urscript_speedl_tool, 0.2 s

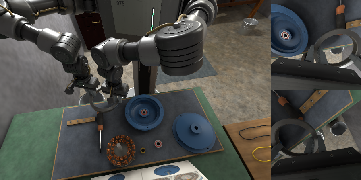R -245 569 389, 0 100 0, -96 0 28, 15. L -107 569 350, 0 100 0, -96 0 27, 15. Base. Camera 672, -3 81 58, 100 4 0

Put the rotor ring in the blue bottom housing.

speedl(in_tool([0.002, -0.001, -0.001, 0.00, 0.00, 0.00]), a=5) # right
rq_move(254) # right
speedl(in_tool([0.000, 0.000, 0.000, 0.00, 0.00, 0.00]), a=5) # left
rq_move(255) # left
set_base([0.000, 0.000, 0.59])
